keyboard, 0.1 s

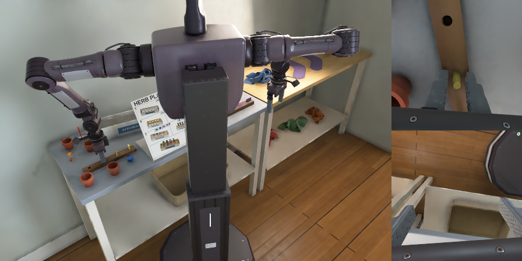R 352 787 1259, 0 100 0, -62 0 -79, 110. L -485 951 1091, 0 100 0, -40 0 92, 22. Base. Camera 985, -2 59 81, 100 4 0

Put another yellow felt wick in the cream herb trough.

L> x15
